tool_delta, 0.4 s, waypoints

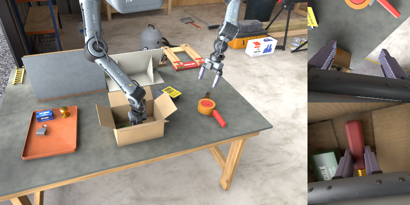R -87 971 1017, -6 98 19, 95 0 31, 27. L 314 731 1135, -20 97 -16, 62 0 -79, 94. Base. Camera 999, 1 62 79, 100 -1 0

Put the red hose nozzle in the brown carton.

R499500502500500499514 L500500500499500500500 B500500500
